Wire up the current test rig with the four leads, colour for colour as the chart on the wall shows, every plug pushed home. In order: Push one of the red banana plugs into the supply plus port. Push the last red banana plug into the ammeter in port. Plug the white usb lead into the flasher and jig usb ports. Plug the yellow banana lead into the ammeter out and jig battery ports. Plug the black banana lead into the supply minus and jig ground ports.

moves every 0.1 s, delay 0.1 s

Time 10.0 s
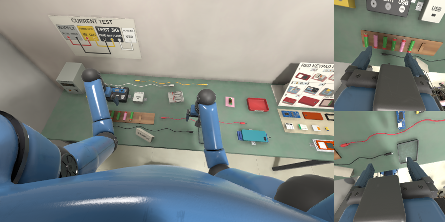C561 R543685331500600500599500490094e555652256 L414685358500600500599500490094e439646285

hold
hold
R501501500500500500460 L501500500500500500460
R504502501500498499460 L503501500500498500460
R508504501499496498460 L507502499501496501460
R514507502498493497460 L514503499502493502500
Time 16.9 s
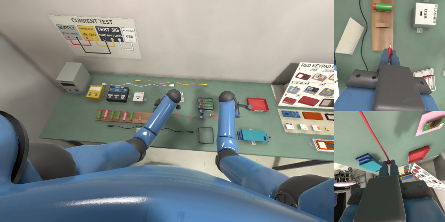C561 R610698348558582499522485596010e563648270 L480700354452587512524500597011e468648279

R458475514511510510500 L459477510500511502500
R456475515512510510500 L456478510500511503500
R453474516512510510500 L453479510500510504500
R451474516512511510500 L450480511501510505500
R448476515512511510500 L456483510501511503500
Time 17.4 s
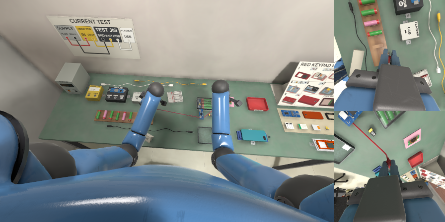C562 R584686355539592508543474586010e557648271 L460688359457588520544501590002e458650273

R451483513511509510500 L467486510500510502500
R473492509 L485491507500506502500
hold
R503501501500500501500
hold
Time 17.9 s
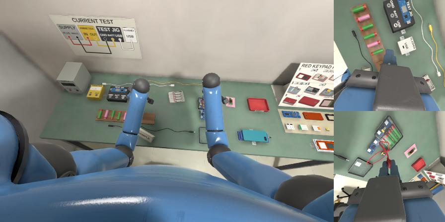C561 R567679360529594517557469576010e555647274 L448682363458587527556502583000e456651272

hold
hold
hold
hold
R501500500
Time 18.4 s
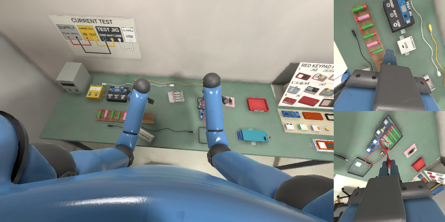C561 R567679361529594517557468576011e556647274 L448682364458587527556502583000e456651272

R501498500501499500500
R500493499502498500500
R500486498504495499500
R501476497507492499500
R502466496509489499500
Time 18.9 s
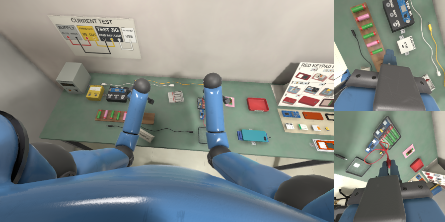C561 R567675360528593522554466577011e555647272 L448682363457586527556502583000e456651272

R502458496511486498500
R502452495513484497500
R502448494514483497500
R502447495514483497500
R501446497515484497500
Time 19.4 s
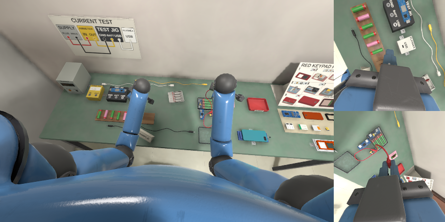C561 R568648357520583552527444578011e558650265 L448682364457586527556502583000e456651272

R502444500515486498500
R504442505515489498500
R505440510516492497500
R506437514517494497500
R506435516517495498500
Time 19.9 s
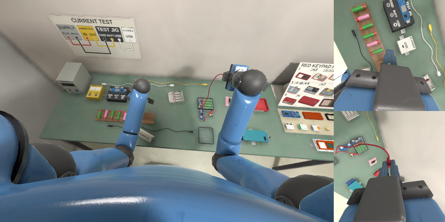C561 R570619359510565575509424564011e560648271 L448682364457586527556502583000e456651273

R505435517517496498500
R500439516516496499500
R490445513513495499500
R478456510510495499500
R464470507507495500500
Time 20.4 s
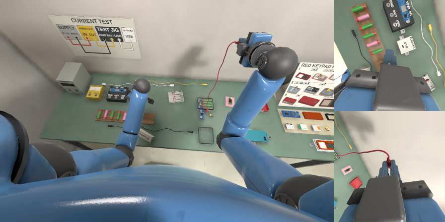C561 R570585367504540592502408540011e564638290 L448682364457586527556502583000e456651272

R452482503504494500500
R443491500501493500500
R438498498500494500500
R437502497499494500500
R438504497499494500500
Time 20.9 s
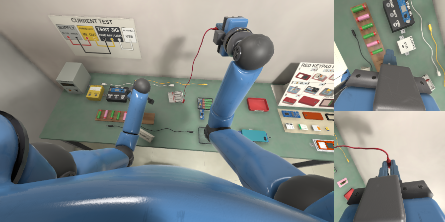C561 R539576369493534594497406534011e545634294 L448682364457586527556502583000e456651272

R440504497499494500500
R447508496498495500500
R461514494497497500500
R479521492495499500500
R502525491494501500500
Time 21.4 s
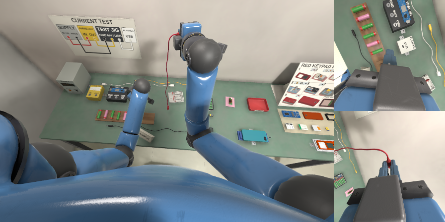C561 R512582366486538591494407537011e532635287 L448682364457587527556502583000e456651272

R524527490494503499500
R543527490494505499500
R553526490493505500500
R558526491492506500500
R558528491491506499500
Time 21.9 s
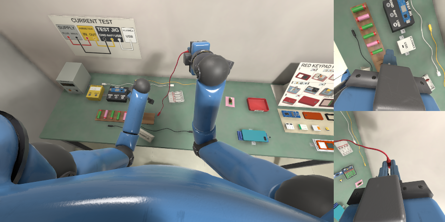C561 R530597361492549587496413549011e546642281 L448682364457587527556502583000e456651272

R556530491491506499500
R555533491491506500500
R554536491490505500500
R552538491489505500500
R550540490488505500500
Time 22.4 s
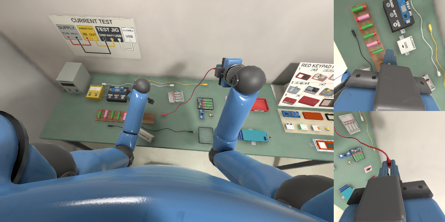C561 R559613357500562578501422562011e558647274 L448682364457587527556502583000e456651272

R548542490487505500500
R547545491487504501500
R545546490487504501500
R544545490487504501500
R541542490488503501500
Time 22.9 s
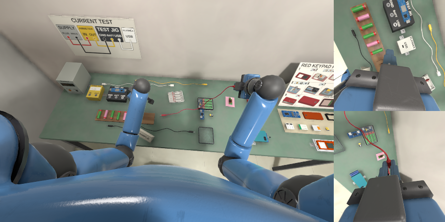C561 R588640351505581558508442581011e568650264 L448682364457587527556502583000e456651272

R535535492489502501500
R526527494491502500500
R517517496494502500500
R509509497497501500500
R504504498
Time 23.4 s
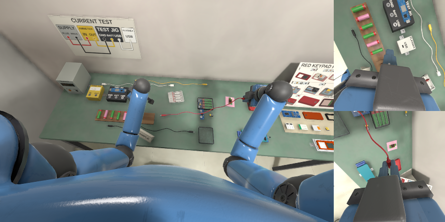C561 R604656348506590544512456589011e571649264 L448682364457586527556502583000e456651272

hold
R500499500
hold
hold
hold
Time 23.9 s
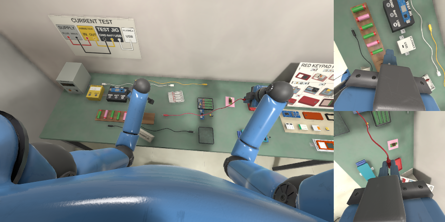C561 R604657348506590543512456589011e571649264 L448682364457586527556502583000e456651272

hold
hold
L505502499500499500525
L512505498500497500500
L522510497500494500500
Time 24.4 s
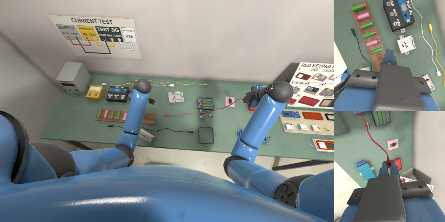C561 R604656348506590543512456589011e571649264 L450683363457587526555502584000e456651273

L532515496500491500500
L541518495500488500500
L546521494500487499500
L547522494501487499500
L547523493501487499500
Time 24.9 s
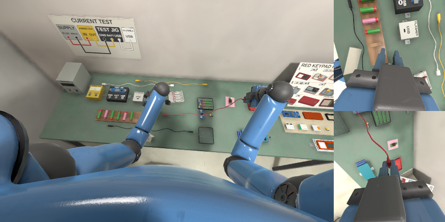C561 R604657348506590543512456589011e571649264 L473694361452586516534501594025e466648280

L546525492500487499500
L544527493500487499500
L539526494501488499500
L532523494501489499500
L522517495500492499500
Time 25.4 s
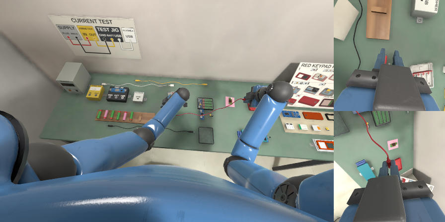C561 R604657348506590543512456589011e571649264 L496708357450586505511500599025e480638291

L513510496500496499500
L505505498
L501501499
hold
L500500500500499500500
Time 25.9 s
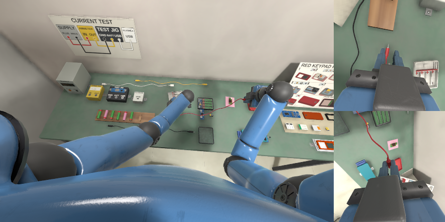C561 R604657348506590543512456589011e571649264 L499711357450587504507500600025e483636293

hold
hold
hold
hold
L499503499500500500495
L500507498
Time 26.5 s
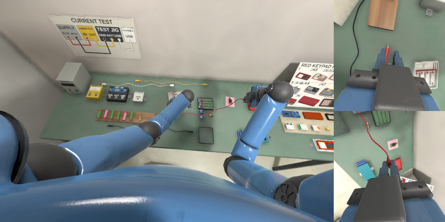C561 R604657348506590543512456589011e571649264 L499711357450587503506500600025e483636293

L500510497
L500513497
L500513498
L500510499
L500507500
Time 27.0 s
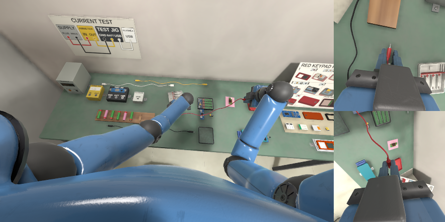C561 R604657348506590543512456589011e571649264 L499717355450587503506500600020e485634295

L500503500
L500501500
L500500500500501500480
hold
hold
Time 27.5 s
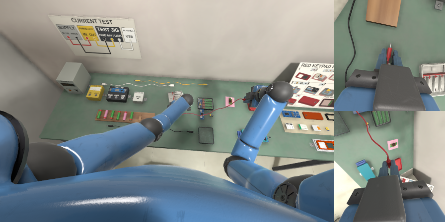C561 R604656348506590543512456589011e571649264 L499719356450587504507500600020e486633296

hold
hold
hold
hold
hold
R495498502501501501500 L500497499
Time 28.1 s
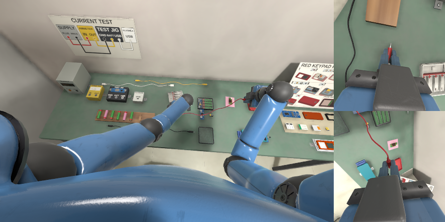C561 R604657348506590543512456589011e571649264 L499719356450587504507500600011e485633296

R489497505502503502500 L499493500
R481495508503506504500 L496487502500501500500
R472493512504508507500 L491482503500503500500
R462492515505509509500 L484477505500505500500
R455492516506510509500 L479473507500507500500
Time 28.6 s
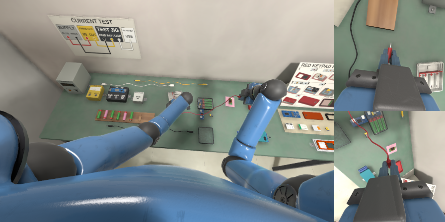C561 R594654353503588548525453585011e567650265 L496712356451587505511500599012e480639290

R452493516505511509500 L473472509499509501500
R451495515504511510500 L468473511499511501500
R451496515504511510500 L466474513500512501500
R451498514503510510500 L464475513500513501500
R451499513503510510500 L463477513500513501500
